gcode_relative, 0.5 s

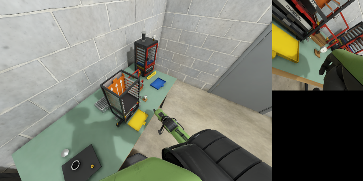R 384 -323 781, 23 -27 -93, 97 16 20, 20, tips 17 23 106, 17 72 108, 7 44 74, -10 40 66. Base. Head -20 49. Camera 127 -27 1515, 61 -23 -76, -35 -94 0

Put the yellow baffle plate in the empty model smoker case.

G91 G1 X0.3 Y1.0 Z0.0 A0.0 B0.0 C0.0 S19.6
M100 (base) -9.8 -0.6 6.0
